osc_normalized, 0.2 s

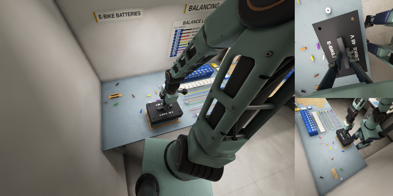R 329 58 163, 0 1 -100, -93 -37 0, 17. Base. Camera -9 142 752, 56 6 -83, 10 -99 0

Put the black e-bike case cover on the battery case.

[0.002, -0.006, -0.142, 0.000, 0.000, 0.000, 0.88, 0.000, 0.000, 0.000]
